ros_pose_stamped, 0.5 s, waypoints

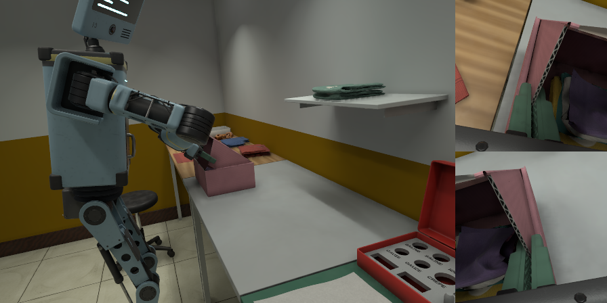R 391 -79 155, 77 0 -64, -3 -100 -4, 4. L 392 185 157, 77 1 -64, 4 -100 4, 3. Base. Camera 148 -1209 466, 26 94 -24, 95 -29 -10
right_pose: {position: {x: 0.3913, y: -0.0786, z: 0.1548}, orientation: {x: -0.906, y: 0.024, z: -0.423, w: 0.013}}
right_gripper: {position: 0.0036}
left_pose: {position: {x: 0.3925, y: 0.1849, z: 0.1572}, orientation: {x: 0.904, y: 0.026, z: 0.426, w: 0.008}}
left_gripper: {position: 0.0030}
base: {forward: 0.0000, left: 0.0000, turn_left: 0.000}

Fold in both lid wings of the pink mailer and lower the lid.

right_pose: {position: {x: 0.3899, y: -0.0786, z: 0.1479}, orientation: {x: -0.898, y: 0.028, z: -0.439, w: 0.017}}
right_gripper: {position: 0.0043}
left_pose: {position: {x: 0.3918, y: 0.1859, z: 0.1510}, orientation: {x: 0.896, y: 0.031, z: 0.443, w: 0.008}}
left_gripper: {position: 0.0037}
